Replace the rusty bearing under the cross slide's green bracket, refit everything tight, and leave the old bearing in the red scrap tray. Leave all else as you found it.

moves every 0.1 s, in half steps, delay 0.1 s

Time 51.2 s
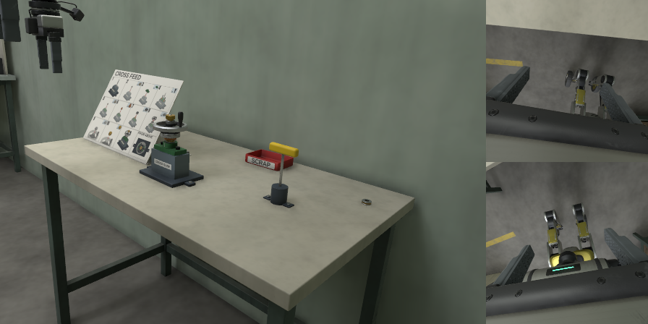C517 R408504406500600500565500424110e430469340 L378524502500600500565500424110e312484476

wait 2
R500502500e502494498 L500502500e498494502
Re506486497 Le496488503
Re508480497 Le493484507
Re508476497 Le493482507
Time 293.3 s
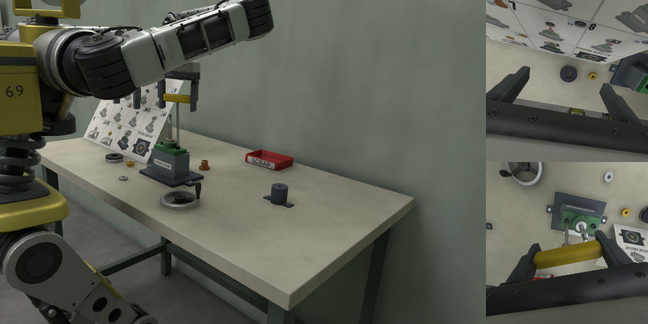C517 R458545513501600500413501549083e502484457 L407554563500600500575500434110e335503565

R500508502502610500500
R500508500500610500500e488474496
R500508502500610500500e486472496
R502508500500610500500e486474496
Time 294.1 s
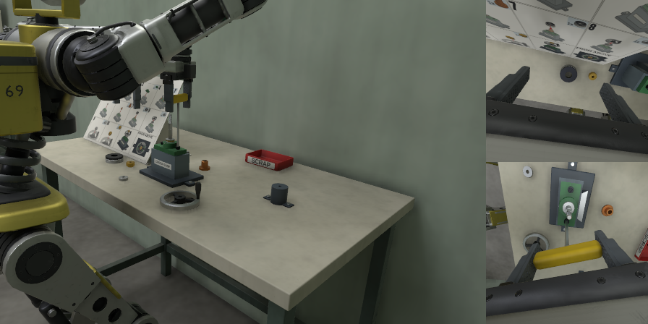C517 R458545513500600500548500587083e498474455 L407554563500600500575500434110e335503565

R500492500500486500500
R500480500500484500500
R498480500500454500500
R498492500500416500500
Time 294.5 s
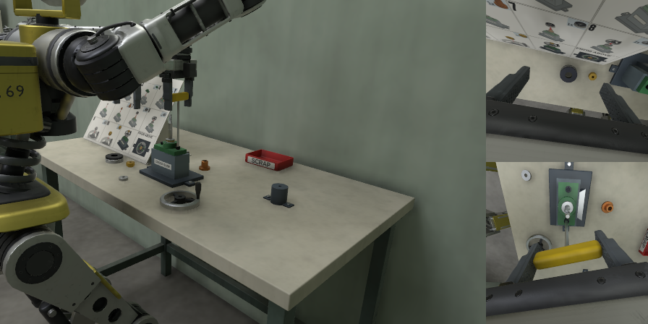C517 R458543513500600500537500593083e498475454 L407554563500600500575500434110e335503565

R500500500500398500500
R500500500500394500500
R498500500500394500500
R498500500500394500500
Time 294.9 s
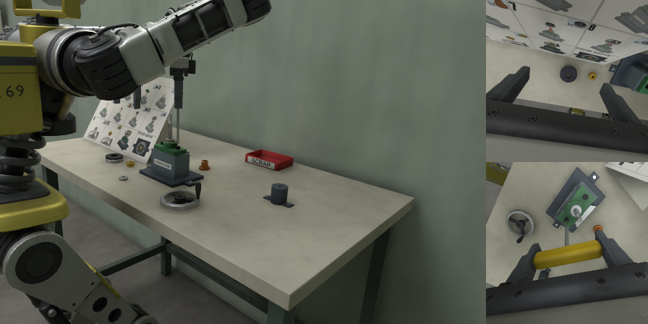C517 R458542513500600500462500593083e501481456 L407554563500600500575500434110e335503565

R498500500500394500500e507518505
R500500498500394500500
R500500498500394500500
R500500498500394500500
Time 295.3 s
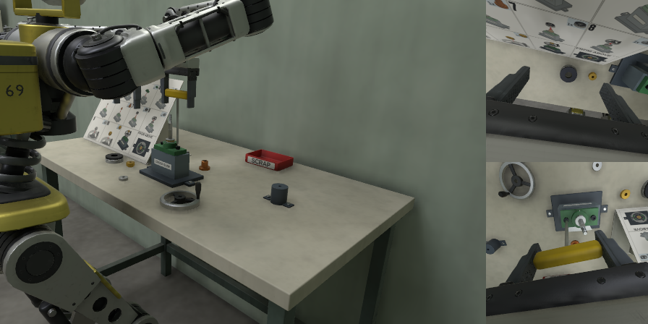C517 R458542513500600500407500537083e503486457 L407554563500600500575500434110e335503565

R500500498500394500500
R500500498500394500500
R500500500500394500500
R500500500500394500500e504514502
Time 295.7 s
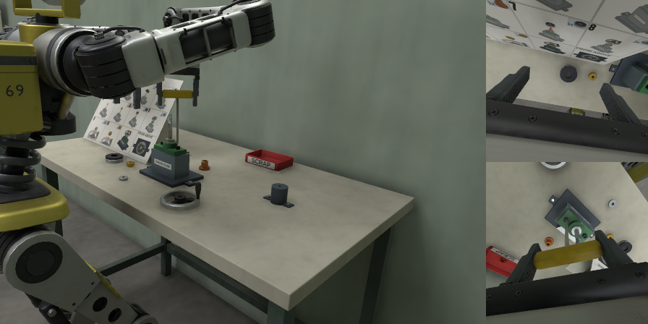C517 R458542512500600500409500459083e505491458 L407554563500600500575500434110e335503565

R500500500500394500500
R502500500500394500500
R502500500500394500500
R502500500500394500500
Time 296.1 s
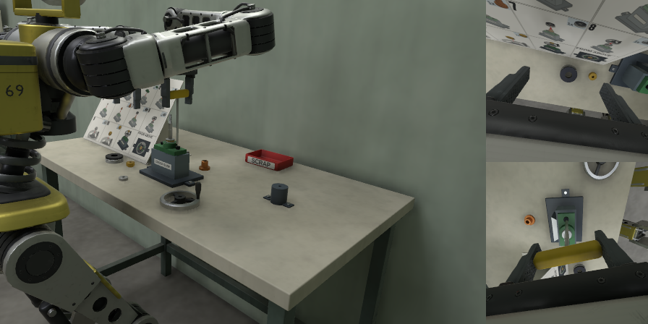C517 R458543512500600500467500406083e506495458 L407554563500600500575500434110e335503565

R502500500500394500500
R502500500500394500500e502512502
R500500500500394500500
R500500500500394498500
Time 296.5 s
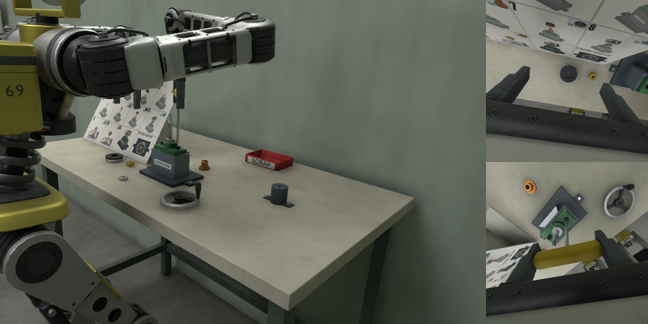C517 R458542512500600500545500411083e506498459 L407554563500600500575500434110e335503565

R500500500500394498500
R500500502500394500500
R502500502498394500500
R502500502498400500500
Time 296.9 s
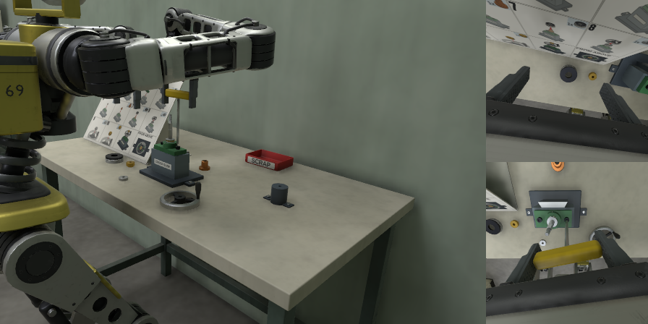C517 R458542513500600500595500470083e506502460 L407554563500600500575500434110e335503565

R500500500500438500500
R498500500500478500500
hold
R500500500500500500500
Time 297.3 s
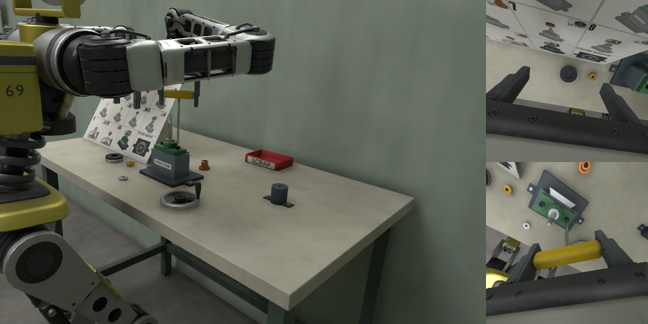C517 R459543513500600500600500508083e506503461 L407554563500600500575500434110e335503565

hold
R500506500e500496498
R500512502
R500516502
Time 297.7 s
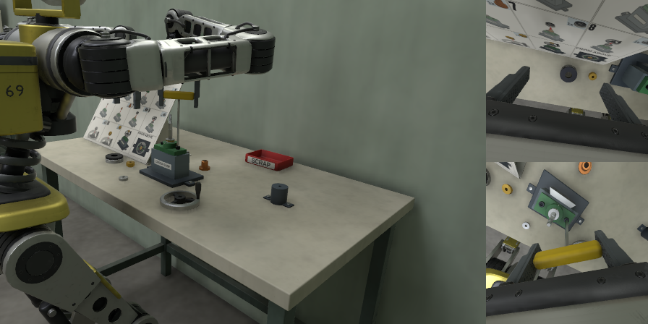C517 R459544513500600500600500508083e506503461 L407554563500600500575500434110e335503565

R500518500
R500512500
hold
hold
R500508500500546500500
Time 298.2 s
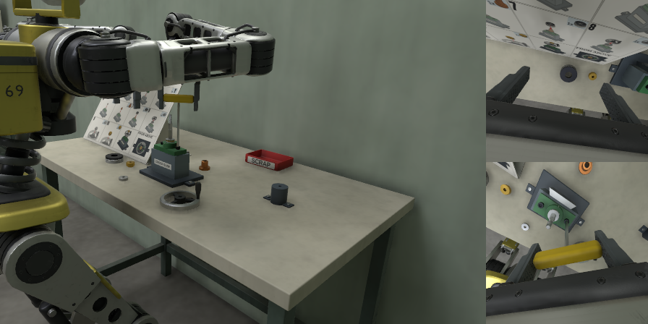C517 R458545513500600500600500508083e506503461 L407554563500600500575500434110e335503565

R500508498500590500500
R500508498500608500500
R500508498500610502500
R500508498500610502500
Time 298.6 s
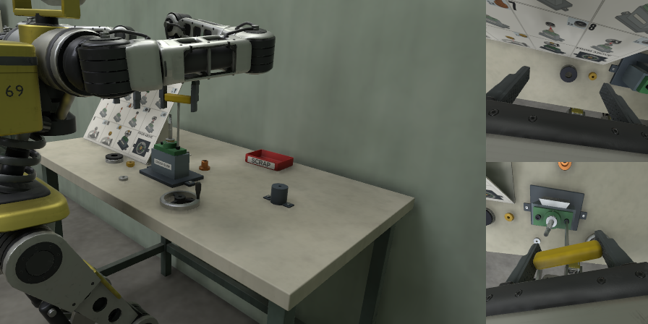C517 R458545513501600500585500447083e506502460 L407554563500600500575500434110e335503565

R498508498500610500500e501484494
R498508500500610500500
R498508500500610502500
R498508500500612502500
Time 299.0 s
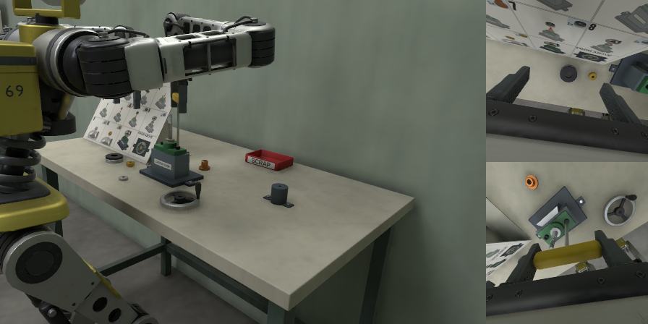C517 R458545512501600500519500402083e506498459 L407554563500600500575500434110e335503565

R498508500500612502500
R498508500500610500500
R498508500500610502500
R498508500502610502500e497480496
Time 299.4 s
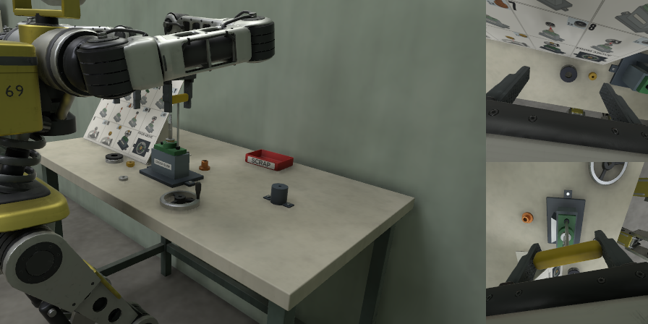C517 R458545512501600500441500420083e506496459 L407554563500600500575500434110e335503565

R498508502500610500500
R498508502500610500500
R498508502500610502500
R500508502502610502500
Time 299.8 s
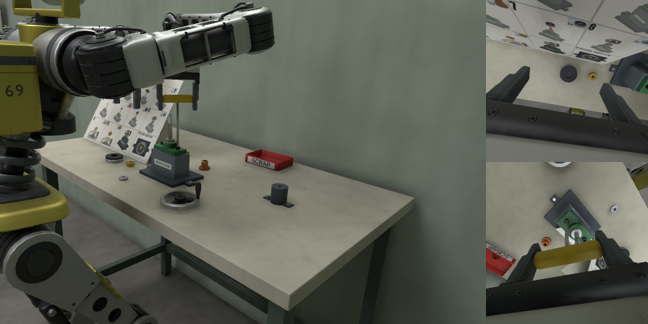C517 R458546513501600500401501489083e505491458 L407554563500600500575500434110e335503565

R500508502502610502500
R500508502500610500500
R500508502500610500500
R500508502500612500500e492478497
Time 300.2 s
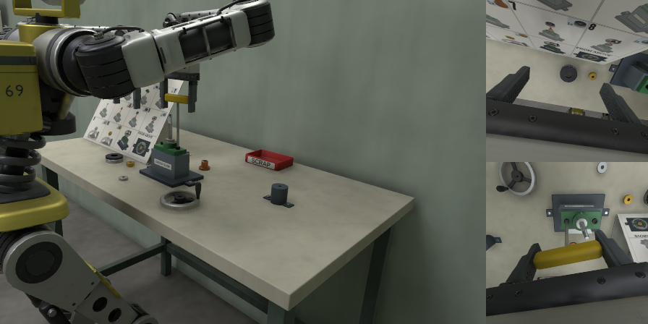C517 R458546513501600500424501565083e504487458 L407554563500600500575500434110e335503565

R500508502502612500500e493476495
R502508502502610500500e493478495
R502508502500610502500e493480495
R502508502500610502500
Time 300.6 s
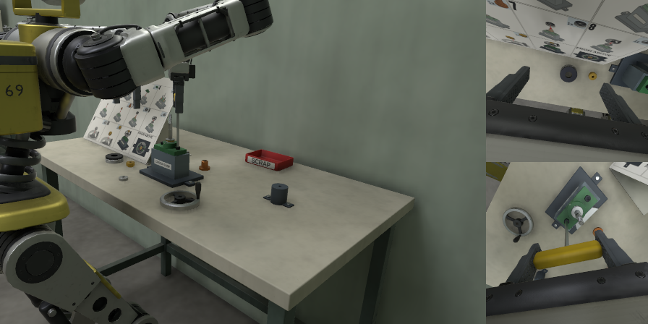C517 R458546513500600500497500600083e502482456 L407554563500600500575500434110e335503565

R500508500500600500500
R500506500
R500502500500502500500
R500490500500488500500
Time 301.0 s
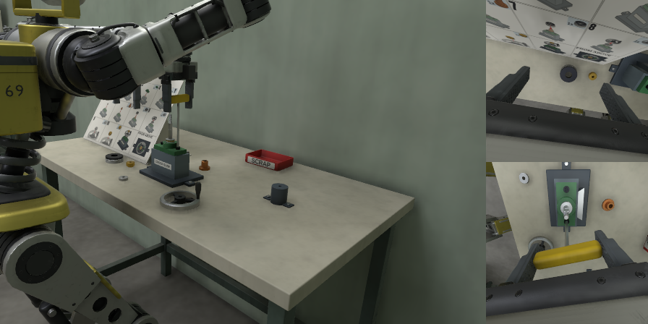C517 R458546513500600500548500588083e501479456 L407554563500600500575500434110e335503565

R500480500500486500500
R498480500500452500500
R498492500500414500500
R500500500500398500500
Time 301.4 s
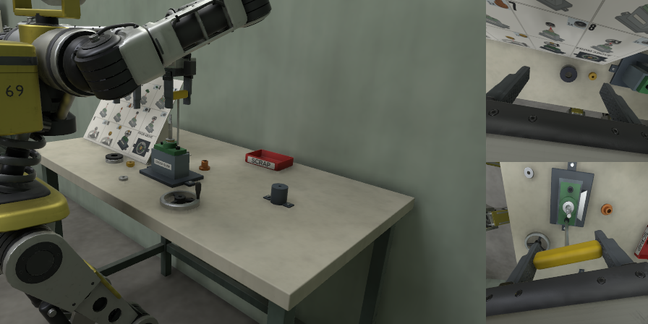C517 R458543513500600500521500598083e501481456 L407554563500600500575500434110e335503565

R500500500500394500500
R498500500500394500500
R498500500500394500500
R500500498500394500500
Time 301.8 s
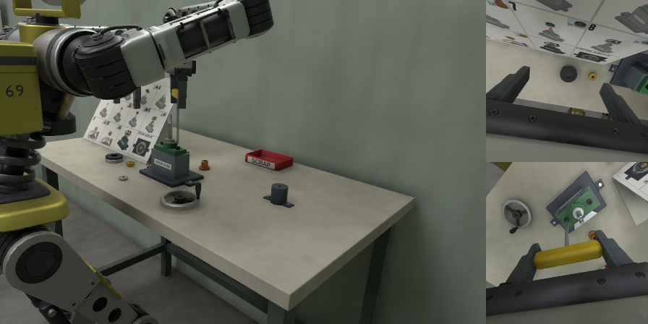C517 R458543513500600500444500583083e503486457 L407554563500600500575500434110e335503565

R500500498500394500500e506516503
R500500498500394500500
R500500498500394500500
R500500500500394500500
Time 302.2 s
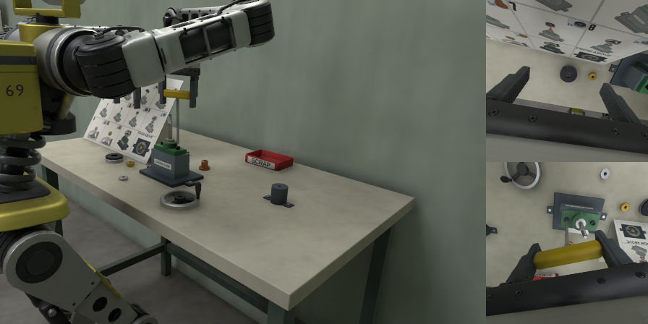C517 R458543513500600500402500518083e505490458 L407554563500600500575500434110e335503565

R500500500500394500500
R500500500500394500500
R500500498500394500500
R502500498500394500500e504512499
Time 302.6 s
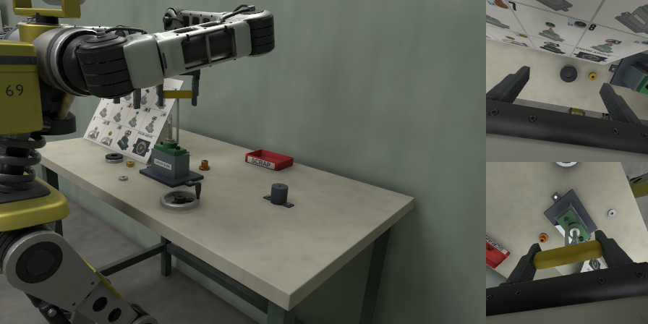C517 R458543512500600500419500441083e506495459 L407554563500600500575500434110e335503565

R502500498500394500500
R502500500498394500500
R500500500498394500500
R500500500500394500500
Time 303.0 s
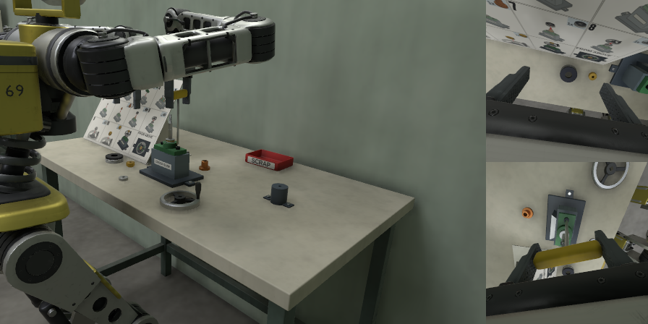C517 R458543512500600500486500401083e506498459 L407554563500600500575500434110e335503565

R502500500500394500500
R502500500500394500500
R500500502500394500500e499510504
R500500502500394500500
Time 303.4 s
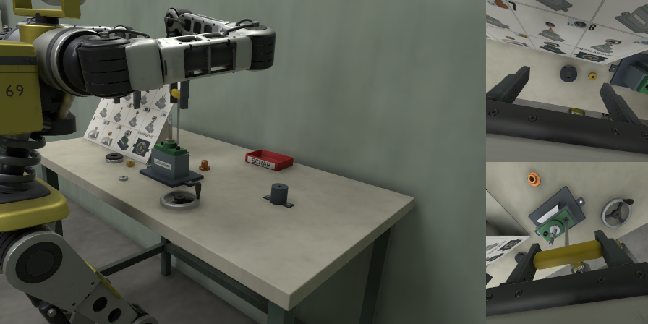C517 R458543512500600500562500421083e506502460 L407554563500600500575500434110e335503565

R500500502500394500500e501488496
R500500502500394500500
R502498500500402500500
R500500500500438500500e500502500
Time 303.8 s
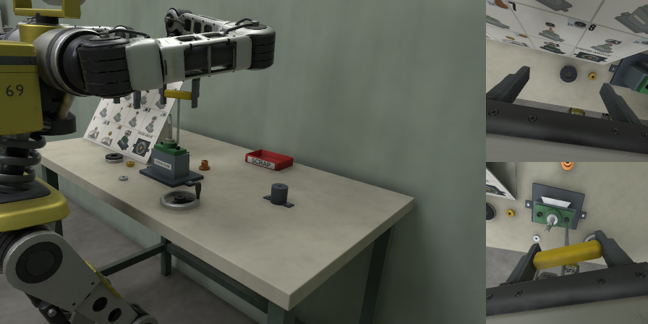C517 R458543513500600500599500489083e506502460 L407554563500600500575500434110e335503565

R500500500500478500500
hold
R500500500500500500500
hold
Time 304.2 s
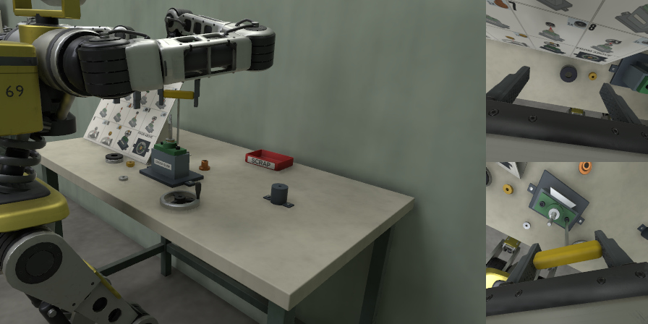C517 R459543513500600500600500508083e506501460 L407554563500600500575500434110e335503565

R500506502
R502514502
R502518500
R500518500
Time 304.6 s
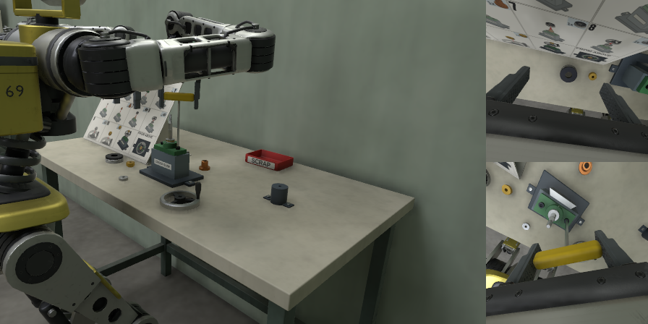C517 R459545513500600500600500508083e506502460 L407554563500600500575500434110e335503565

R500512500
hold
hold
R502508500500542500500
R502508500500586500500
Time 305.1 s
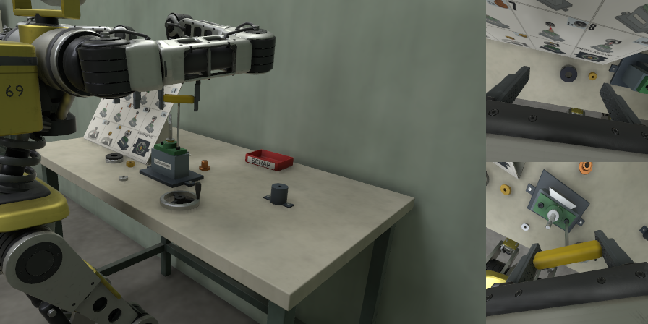C517 R459546513500600500600500504083e506502460 L407554563500600500575500434110e335503565

R500508498500604500500
R500508498500604500500
R500508498500604500500
R500508500500606500500e501488496
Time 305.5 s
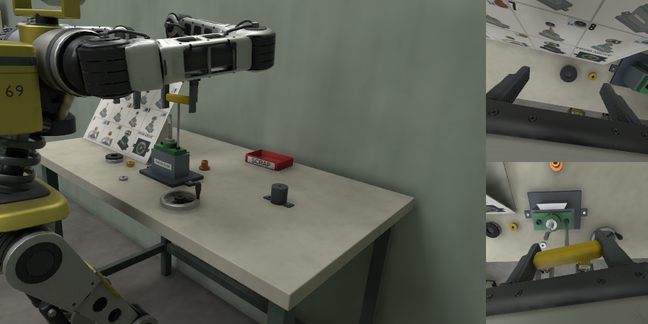C517 R459546513500600500575500434083e507500459 L407554563500600500575500434110e335503565

R500508500500606500500e501484494
R498508500500604500500e498486498
R498508500500604500500e498488498
R498508500500604500500e498488498
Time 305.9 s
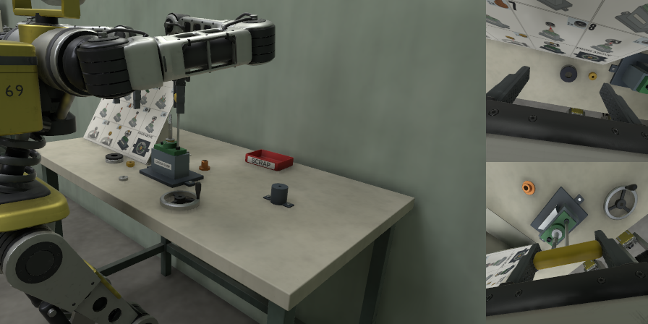C517 R458546512501600500507500400083e506497459 L407554563500600500575500434110e335503565

R498508500500606502500e499486496
R498508500500606502500e499486496
R498508500500604500500
R498508502500604500500
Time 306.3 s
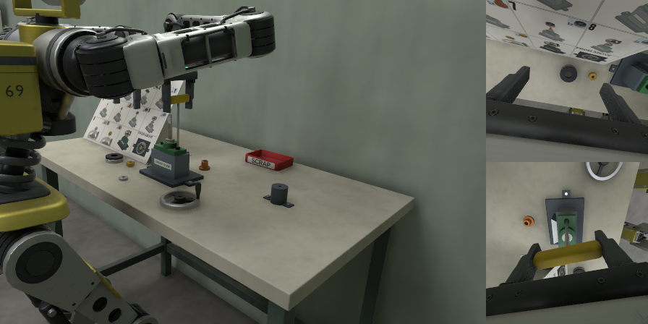C517 R458546512500600500434500425083e505493458 L407554563500600500575500434110e335503565

R498508502500604500500
R498508502500604502500
R500508502502606502500
R500508502502606500500
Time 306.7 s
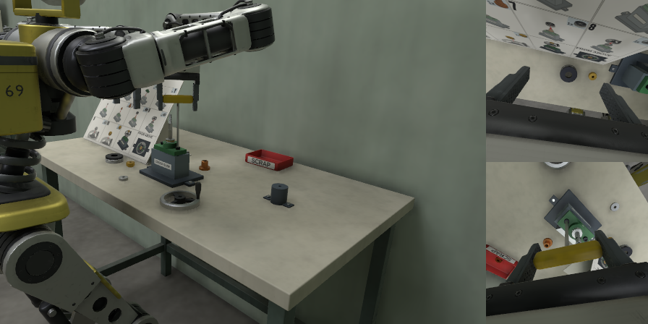C517 R458546513500600500400500493083e505490458 L407554563500600500575500434110e335503565

R498508502500604500500e494480497
R500508502500604500500e492478497
R500508502500604500500e492480497
R500508502500606500500
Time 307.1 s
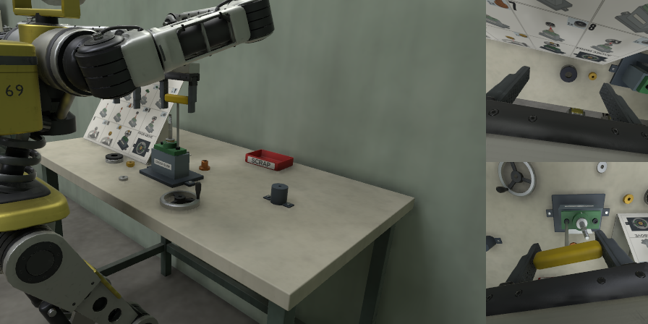C517 R458546513500600500424500565083e503485457 L407554563500600500575500434110e335503565

R500508502500606500500
R500508502502602500500
R502508502502594500500
R502508502500588500500
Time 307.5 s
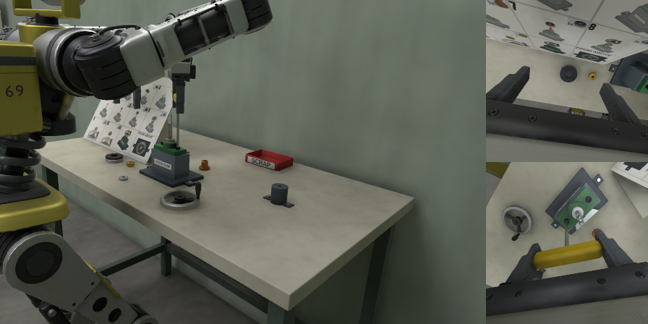C517 R458546513500600500489500599083e501481456 L407554563500600500575500434110e335503565

R500508502500586500500
R500508502500580500500
R500508502500552500500
R500508502500524500500
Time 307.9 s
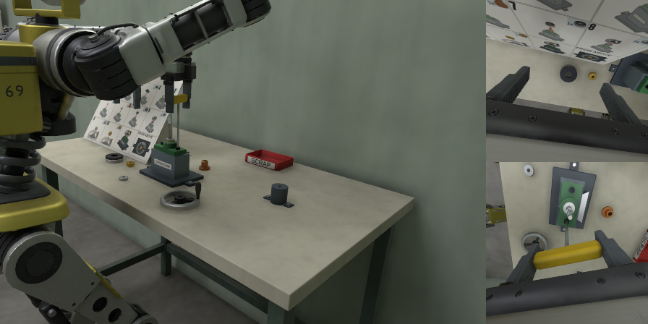C517 R458546513500600500542500591083e500478455 L407554563500600500575500434110e335503565

hold
hold
R500506502500494500500
R500502502500480500500
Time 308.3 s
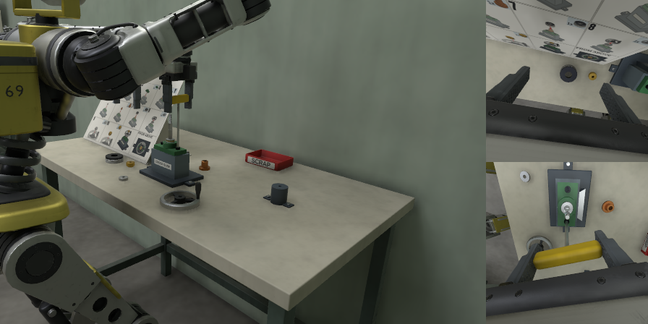C517 R458546513500600500544500590083e500478455 L407554563500600500575500434110e335503565

R500482502500482500500
R502464500500490500500
R511470495500478500500
R524492489500458500500
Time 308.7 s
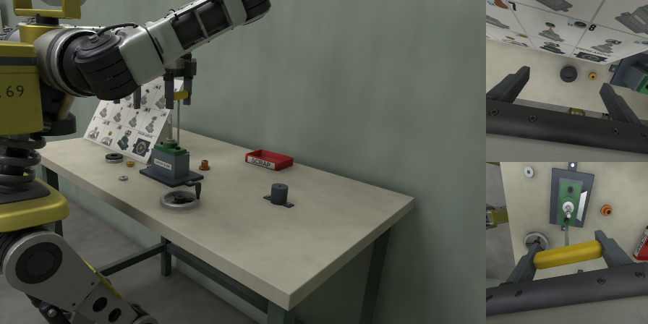C517 R459541513500600500533500595083e500478454 L407554563500600500575500434110e335503565

R542506483500430500500e526518471
R555508477500406500500
R562510474500396500500
R562510474500394500500
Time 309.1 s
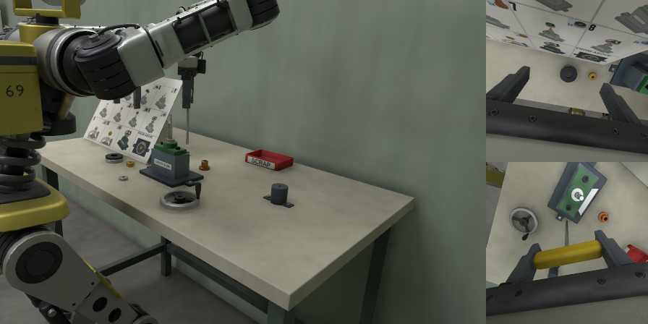C517 R468542509499600500476500597083e508484446 L407554563500600500575500434110e335503565

R562510472500392498500
R562510472500390498500
R564510474500392500500e520528454
R564510474500392500500e516524456
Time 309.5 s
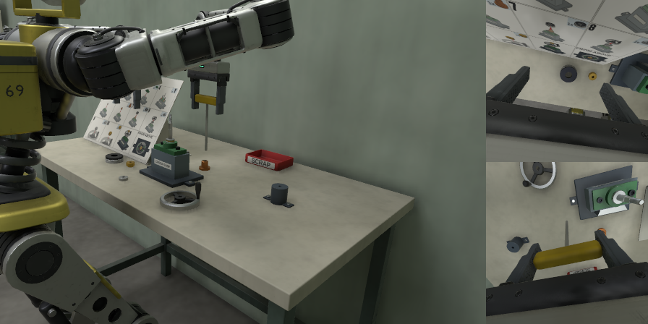C517 R482544503500600500413500548083e513491436 L407554563500600500575500434110e335503565

R562512474500392500500e514524457
R562510474500392498500
R562510474500390498500
R562510474500390500500
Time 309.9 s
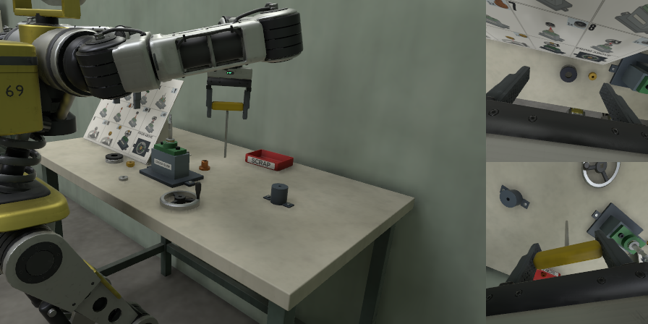C517 R496547497500600500405500470083e516497426 L407554563500600500575499434110e335503565

R562512474498392500500
R562512474500392500500
R562512474500392500500e502514468
R562512472500392498500e500510468
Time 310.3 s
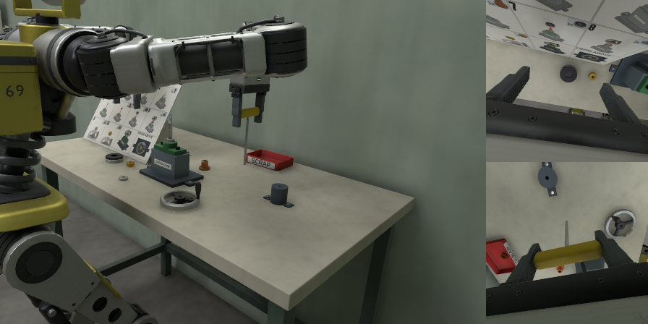C517 R510549491499600500457500410083e517502419 L407554563500600500575500434110e335503565

R562512474500390498500e500510472
R562514474500392500500e499512476
R558514475500398500500
R551516478500406500500
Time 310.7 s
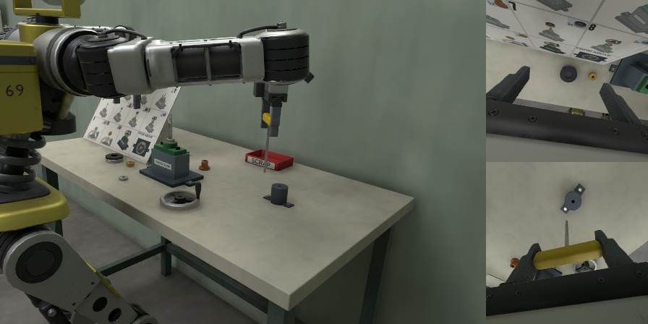C517 R524552485500600500536500407083e517504413 L407554563500600500575500434110e335503565

R536512484500430498500
R521510491500456498500
R511506495500478498500
hold
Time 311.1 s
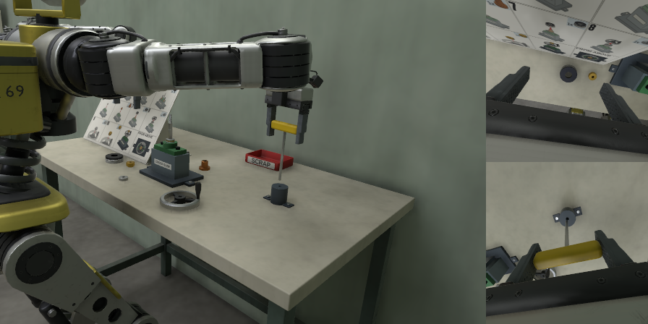C517 R530555482500600500574500432083e517506411 L407554563500600500575500434110e335503565

hold
hold
R498510502
R498520504
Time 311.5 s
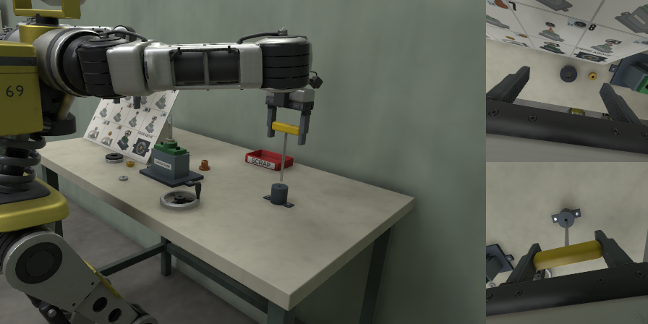C517 R531556482500600501574500433083e517506411 L407554563500600500575500434110e335503565

R500524502
R500520500
R500510500
hold
